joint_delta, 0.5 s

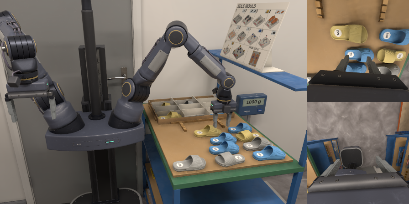R joints -11 12 9 94 -21 82 25, 412 -170 306, 0 0 -100, 0 -100 0, 110. L joints 30 22 -50 98 15 48 96, 197 602 102, 0 1 -100, 2 100 1, 55. Torso joints 527. Base. Camera 1205 80 642, -92 17 -36, 18 98 0

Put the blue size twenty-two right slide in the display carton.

R500499500501500500500500 L453591528404526534591500 B500500500
